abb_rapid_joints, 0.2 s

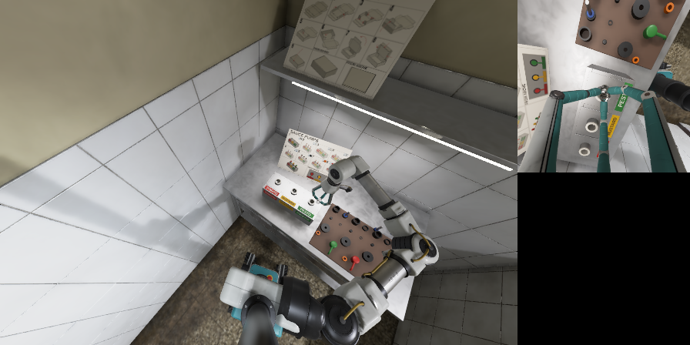R joints 83 47 -75 96 -95 100 79, 519 -187 210, 0 0 -100, -85 52 0, 18, tips 0 -13 199, 14 8 199, -15 9 199. Torso joints 436. Base. Camera 48 12 1097, 51 17 -85, 31 -95 -1
MoveAbsJ [82.8,47.3,-75.1,96.0,-94.5,100.0,79.2], vmax, fine, tool0;
g_MoveTo 17.6;
Set_thumb [0.0,-12.9,198.6];
Set_index [13.5,7.7,199.3];
Set_middle [-14.7,8.8,199.1];
Set_torso [436.0];
Set_base [0.0,0.0,0.0];

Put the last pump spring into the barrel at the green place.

MoveAbsJ [82.2,43.6,-75.5,94.2,-95.6,99.1,81.0], vmax, fine, tool0;
g_MoveTo 2.8;
Set_thumb [0.0,-7.3,196.9];
Set_index [1.6,3.5,195.3];
Set_middle [-2.9,4.2,195.1];
Set_base [0.0,0.1,0.0];
